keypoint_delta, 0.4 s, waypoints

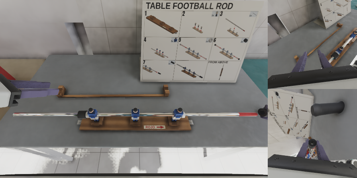R 555 442 223, -72 34 61, 2 88 -47, 33. L -332 363 287, 40 71 58, 82 0 -57, 48. Base. Head 0 52. Camera 1351, 0 79 62, 100 0 0

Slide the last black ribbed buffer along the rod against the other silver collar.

R501519499504512497502494504 L500500500 E500500
